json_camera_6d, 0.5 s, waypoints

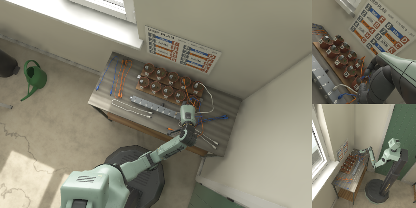R 172 51 1347, 10 2 99, 7 -100 2, 13, tips 22 34 129, 23 79 130, 8 52 90, -14 49 79. Base. Camera 1519, 0 -24 -97
{"arm": {"position": [0.172, 0.051, 1.347], "rotation": [-0.993, -0.065, 0.102, 0.068, -0.998, 0.017], "gripper": 0.013, "thumb": [0.022, 0.034, 0.129], "index": [0.023, 0.079, 0.130], "middle": [0.008, 0.052, 0.090], "ring": [-0.014, 0.049, 0.079]}, "base": [0.000, 0.000, 0.000]}

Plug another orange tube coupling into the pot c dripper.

{"arm": {"position": [0.113, 0.170, 1.489], "rotation": [-0.887, -0.358, -0.292, 0.297, -0.926, 0.234], "gripper": 0.013, "thumb": [0.022, 0.034, 0.129], "index": [0.023, 0.080, 0.130], "middle": [0.008, 0.052, 0.089], "ring": [-0.014, 0.049, 0.080]}, "base": [0.000, 0.000, 0.000]}
